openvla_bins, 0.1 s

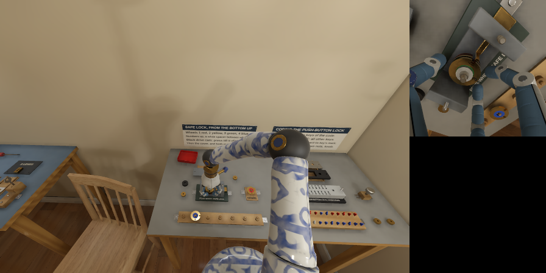R 28 281 846, 1 76 64, 7 64 -76, 51, tips 0 -58 146, 18 11 146, -18 11 146. Base. Camera 804, 0 -77 -64

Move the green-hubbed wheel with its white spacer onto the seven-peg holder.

128 128 128 128 128 128 91 128 128 128 128 128 128 128 128 128 128 128 128
